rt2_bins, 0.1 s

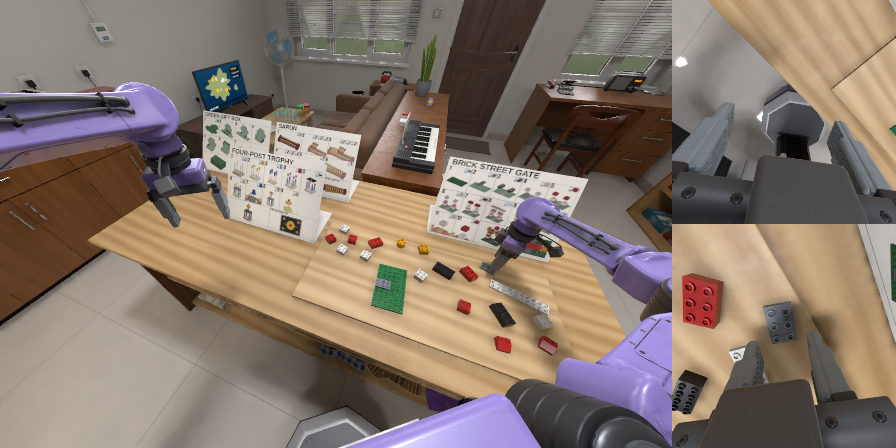R 423 -651 64, 0 0 -100, 56 -83 0, 45. L 560 178 335, 0 0 -100, 0 -100 0, 94. Base. Camera 129 -20 670, 69 -18 -70, -25 -97 0

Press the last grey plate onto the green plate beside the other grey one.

0 128 128 123 128 128 128 133 128 128 128 128 128 128 0 128 128 128
